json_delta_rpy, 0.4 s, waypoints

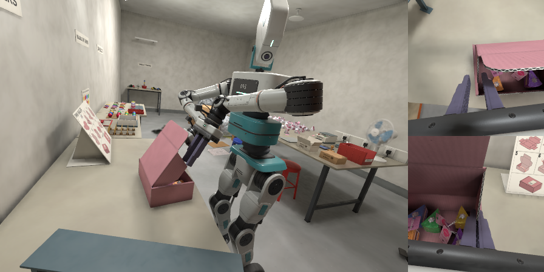R 506 -76 864, 84 2 -53, 0 -100 -5, 2. L 460 166 924, 47 2 -88, 14 -99 5, 26. Base. Camera 704 784 1236, -42 -86 -29, -91 40 13

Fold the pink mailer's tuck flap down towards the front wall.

{"right": {"position": {"x": -1.8, "y": 0.8, "z": -6.0}, "rotation": {"roll": 0.4, "pitch": -4.0, "yaw": -0.3}, "grip": 0.00}, "left": {"position": {"x": -3.6, "y": 67.0, "z": 30.0}, "rotation": {"roll": 1.4, "pitch": 1.8, "yaw": -7.0}, "grip": 0.32}, "base": {"forward": -0.2, "left": 0.0, "turn_left": 0.0}}
